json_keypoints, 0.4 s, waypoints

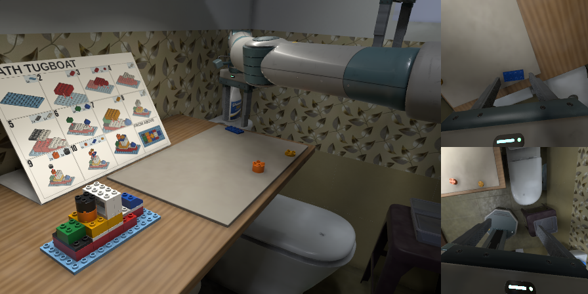R 407 -169 322, 0 0 -100, 0 -100 0, 128. L 777 38 48, 0 0 -100, 100 1 0, 80. Camera 32 829 385, 66 -65 -38, -68 -73 5
{"right": {"points": [407.0, -169.5, 441.9, 406.7, -95.4, 322.0, 406.6, -243.4, 321.9]}, "left": {"points": [777.0, 38.6, 168.0, 827.2, 39.0, 48.1, 727.4, 37.8, 47.9]}}

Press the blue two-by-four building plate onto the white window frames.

{"right": {"points": [406.8, -168.5, 442.2, 406.7, -94.5, 322.2, 406.6, -242.5, 322.2]}, "left": {"points": [775.6, 40.0, 146.0, 825.7, 40.4, 26.1, 725.9, 39.2, 25.9]}}
